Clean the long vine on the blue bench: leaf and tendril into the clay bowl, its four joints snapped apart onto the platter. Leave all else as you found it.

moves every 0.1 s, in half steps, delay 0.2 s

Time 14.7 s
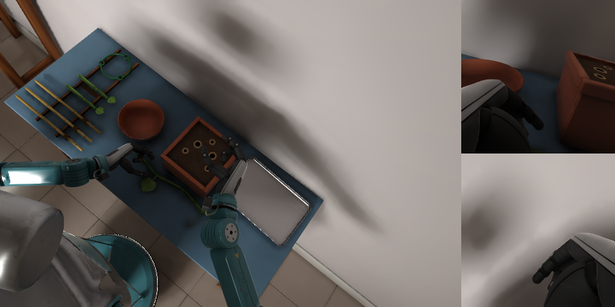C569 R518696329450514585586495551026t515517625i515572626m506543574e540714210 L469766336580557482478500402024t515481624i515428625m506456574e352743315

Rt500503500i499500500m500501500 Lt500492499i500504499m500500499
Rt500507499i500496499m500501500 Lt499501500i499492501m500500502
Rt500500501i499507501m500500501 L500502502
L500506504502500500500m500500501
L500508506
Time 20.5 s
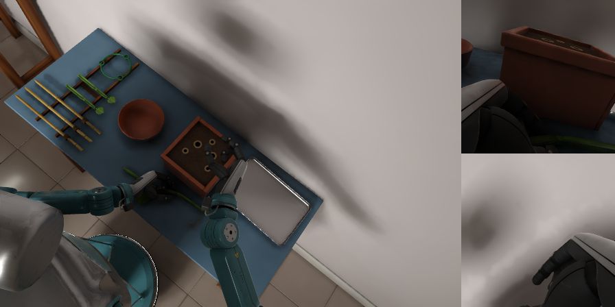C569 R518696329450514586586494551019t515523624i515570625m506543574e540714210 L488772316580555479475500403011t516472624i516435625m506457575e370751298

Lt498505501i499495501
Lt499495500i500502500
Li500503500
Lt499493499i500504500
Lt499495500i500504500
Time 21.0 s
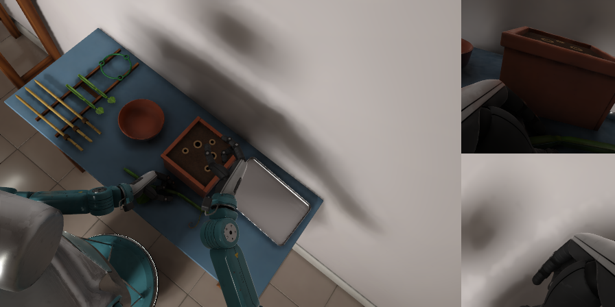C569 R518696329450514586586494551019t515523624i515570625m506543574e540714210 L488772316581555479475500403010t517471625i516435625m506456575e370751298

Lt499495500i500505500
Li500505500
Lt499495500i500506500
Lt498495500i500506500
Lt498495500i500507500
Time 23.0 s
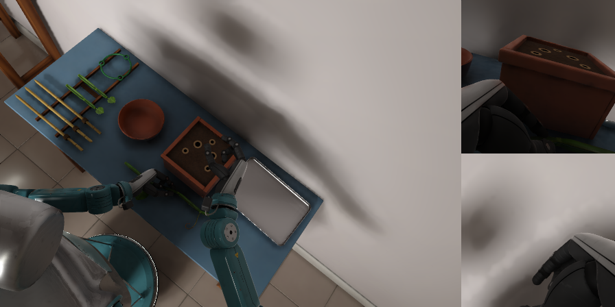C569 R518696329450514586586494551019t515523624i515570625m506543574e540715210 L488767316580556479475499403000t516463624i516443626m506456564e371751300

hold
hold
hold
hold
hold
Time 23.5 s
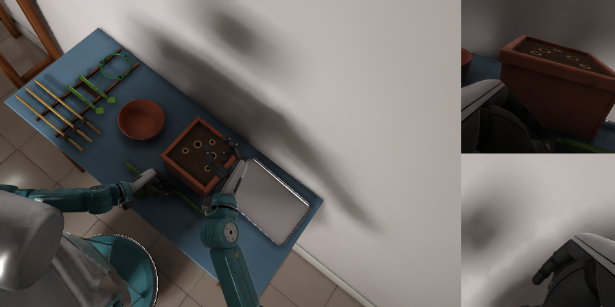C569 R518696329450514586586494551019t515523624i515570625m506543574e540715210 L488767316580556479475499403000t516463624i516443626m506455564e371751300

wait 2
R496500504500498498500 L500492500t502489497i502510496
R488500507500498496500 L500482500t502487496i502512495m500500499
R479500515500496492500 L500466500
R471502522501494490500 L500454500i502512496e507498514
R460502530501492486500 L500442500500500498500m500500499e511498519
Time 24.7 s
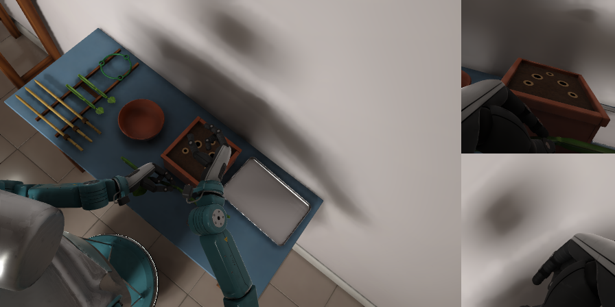C569 R503697340444523580577479560019t515523624i515570625m506543574e538719226 L488747316581555479475500403000t516462624i516443626m506455563e376751304

R442502541501488478500e491500560 L486454539486498503500e513486555
R440502543501488478500e489498561 L477464559480496505500e505482560
R440502543501488478500e487494561 L470472577474496507500e497480558
R440502541501488480500e487490561 L465478586470494508500e491478556
R440502541501488480500 L463482590470494508500e491476558
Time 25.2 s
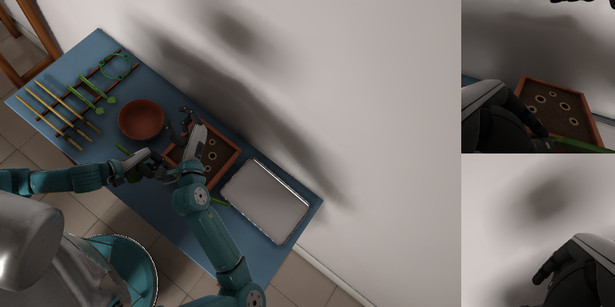C569 R486698351442534574564463567019t515523624i515570625m506543574e535719242 L483736328579554473477485404000t516462624i516443626m506455563e378747316

R440502541501488478500 L463484590470494508500e491474556
R440502541501488478500 L463484592470494508500
R440500541499488480500 L463482590468494508500e489464559
R440502541499488480500 L463482590468494508500e489460559
R440502541501488478500 L463482592469494510500e495460554
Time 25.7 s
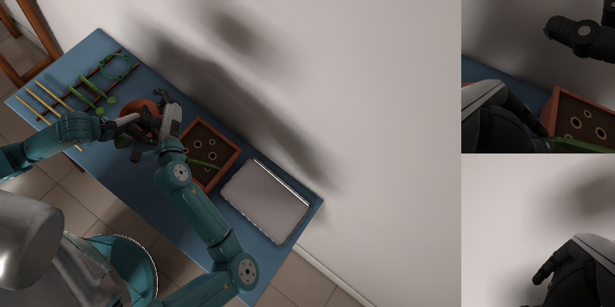C569 R470699361441544568548452573019t515523624i515570625m506543574e531715258 L473731351577551462484457411000t516462624i516443626m506455563e376740331

R440502541501488478500 L463482590470494508500e501462548
R440502541501488478500 L465484590470494508500e506460544
R442502539501490480500 L463484590468494508500
R446502537501490482500 L463484588470494508500t503488496i502513495
R454502532501490484500 L468486580472494508500
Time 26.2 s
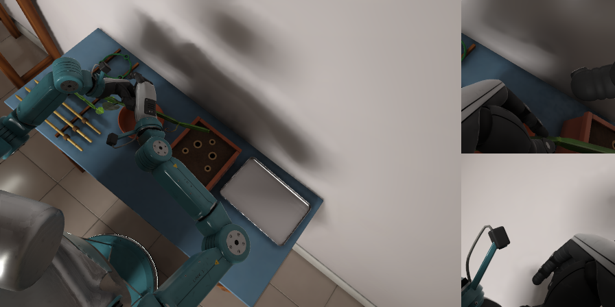C569 R454700372444555562530444577019t515523624i515570625m506543574e523707273 L463726375576544452493432427000t516462624i516443626m506455563e376729344

R465500524501492488500 L472486573476494507500
R475500515500496492500 L479490555482496505500
R485500509500498494500 L486494533490496503500
R494500506 L493498516496498504500
R498500502
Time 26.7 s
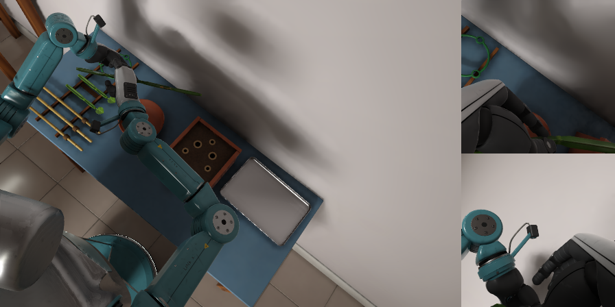C569 R446701378447560559520441578019t515523624i515570625m506543574e517702280 L457723391576538446499419442000t517462624i516444625m506455563e379719352

L500500500500500500500
hold
hold
hold
hold
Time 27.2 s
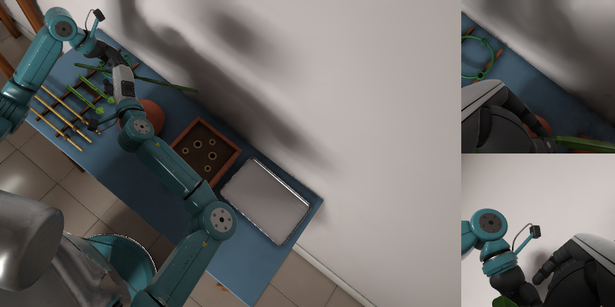C569 R445701378447561559519441578019t515523624i515570625m506543574e517702280 L456723392576538446500418443000t517462624i516444625m506455563e379718353

hold
hold
hold
R500502506496496502500t500503500i500498500
R497506514490490505500t500506500i500496500
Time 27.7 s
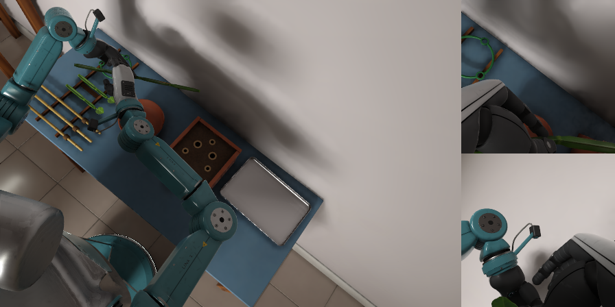C569 R445701378447561559519441578019t515523624i515570625m506543574e517702280 L456723392576538446500418443000t517462624i516444625m506455563e379719353

R493514524486486507500
R488522531483484509500t500505500i500496500
R476530533488488507500t500504500i500496500e477466527
R468534532494494504500t500504500i500496500
R469532524t500504500i500496500
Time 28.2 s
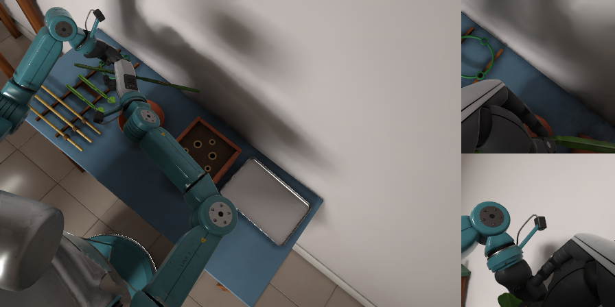C569 R442706384437563546514451586010t515530624i515566625m506543574e515694285 L456723392576538446500418442000t517462624i516444625m506455563e379719353

R479522515t500504500i500496500
R490510507t500504500i500496500 Lt500487496
R496504504t500504500i501495500
Rt500504500i501495500
Rt500505500i501495500
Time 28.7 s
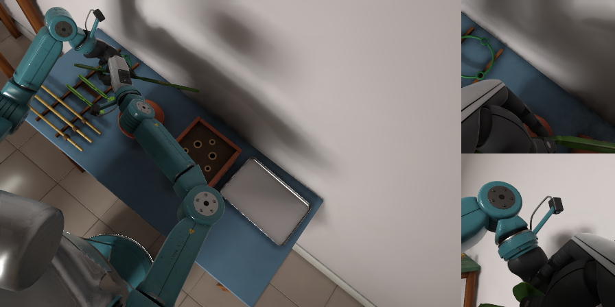C569 R437711388437563545513452587001t515535624i516560625m506543574e509696288 L456723392576538446500418442000t517462624i516444625m506455563e379719353

Ri500495500
Rt499505500i500495500
Ri500496500
Rt500505498i501495498m500500499
Rt502510496i502490496m500500497
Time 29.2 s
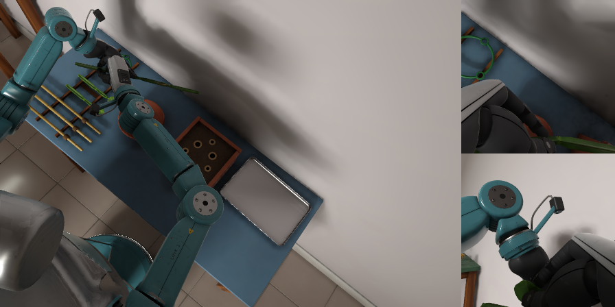C569 R437711388437563545513452587000t515540625i516554626m506543574e509696288 L456723392576538446500418442000t517462624i516443626m506455563e379719353

Rt502513494i502487494
Ri502488495m500500497
Rt501513495i502488495m500500497
Rm500500497
R496498500m500500497
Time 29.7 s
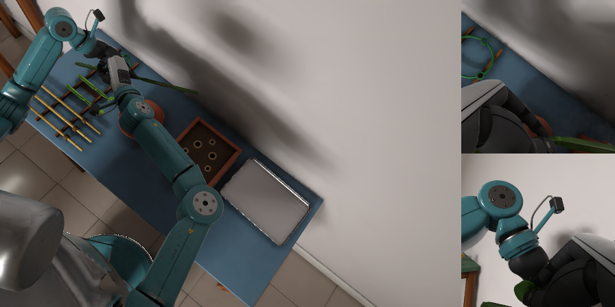C569 R437711388437563545513452587000t515541624i517552625m506543571e509696288 L456723392576538446500418443000t517462625i516443626m506455563e379719353

R492496500
R484492497m500500497
R478488497e492488508
R472484497t502512496m500500497e489480509
R468482494
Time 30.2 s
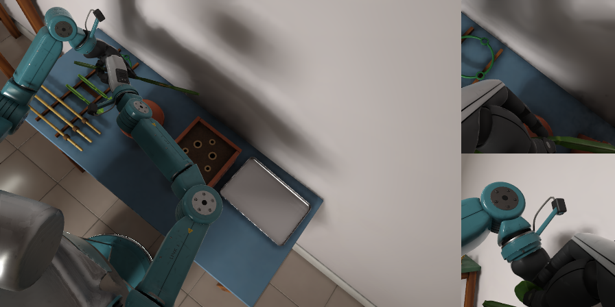C569 R435710387437563545513452587000t515542624i516553625m506544566e507695288 L456723392576538446500418443000t517462625i516444625m506455563e379719353

R472480493
R483478489m500501498 Lt501484494
R503482486498504502500e514484499 Lt501486495i502511496
R519490483496508504500e526484491
R533510482492514506500t504512496
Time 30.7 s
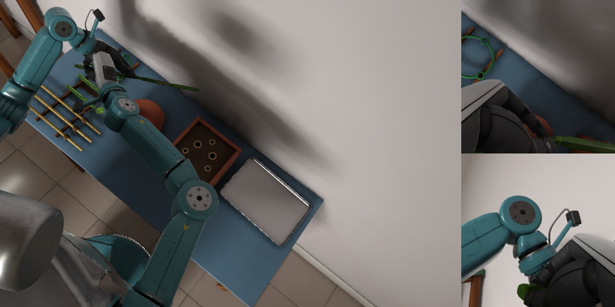C569 R429704385437563545514452587000t514542624i517552625m506545563e507691290 L456723392576538446500418443000t517462624i516443625m506455563e379719353

R537532480489518509500 Li502513495
R541552482487524511500
R541564486485530513500
R539570486485532515500e499560476
R539570486485530515500e497554476
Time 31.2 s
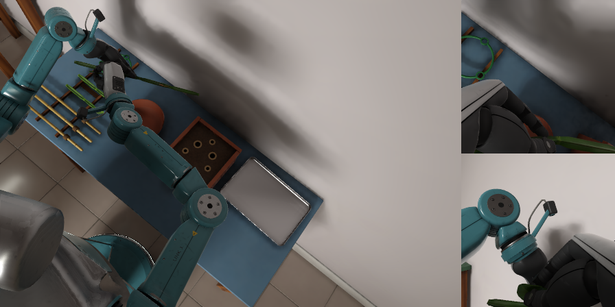C569 R438711381440563550531461587000t514542624i517552625m506545563e511701284 L456723392576538446500418443000t517462624i516443625m506455563e379719353

R541570486485530513500e495552476
R539570488483530513500e491550478
R539568488483530513500t505513496e489544477
R541568488485532513500e489540477
R541570486485532513500e487538479
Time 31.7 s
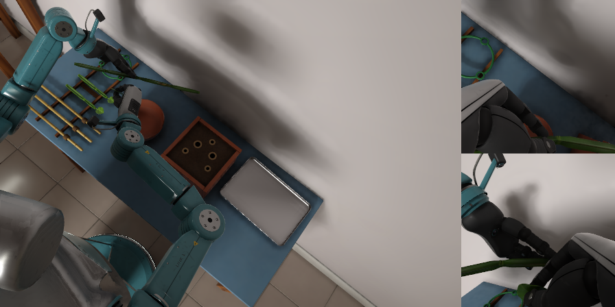C569 R449730378446563557558479578000t514542624i517552625m506545563e510715278 L456723392576538446500418443000t517462624i516443625m506455563e379719353

R539570486485530513500e487536481
R533566490485526511500
R526564491489522509500
R516560493494514508500
R510558497496508504500
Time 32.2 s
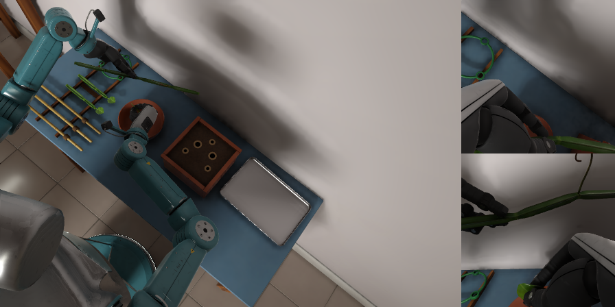C569 R460750375455565562580498561000t514542624i516553625m506545563e506724273 L456723392576538446500418443000t517462624i516443625m506455563e379719353

R506550498e488512495
R502544500498502500500e492508498
R500532500e492506498
R498520500
R498508500
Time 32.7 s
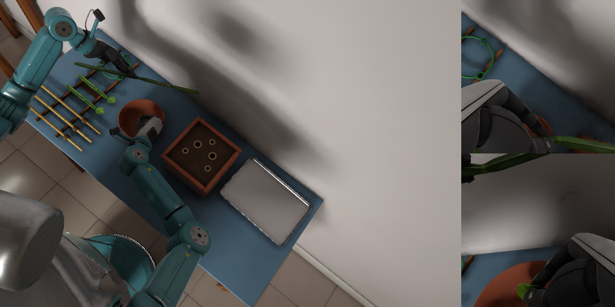C569 R461761374457565562582500557000t514542624i516553625m506545563e503728271 L456723392576538446500418443000t517462624i516443625m506455563e379719353

hold
R500500500t506513495
hold
hold
Rt503506498i501494498
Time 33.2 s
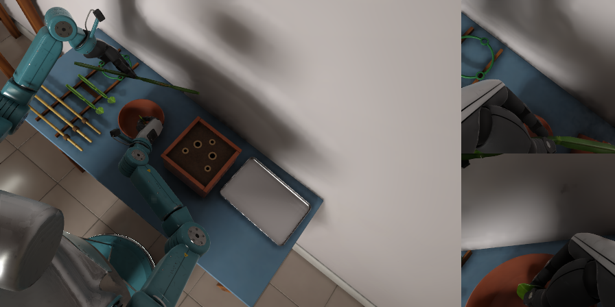C569 R461763374457565562582500557000t515542624i516553625m506545563e503728270 L456723392576538446500418442000t517462624i516443625m506455563e379719353

Rt499500500i500499500 L500500502500502500500
R500498500t500499500i500501500 L498500504
R500494500t500498500i500501500 L496502506500502500500
R500484500t501498500i500502500 L494502508500504500500
R500472500t501498500i500503500 L493502510500506498500
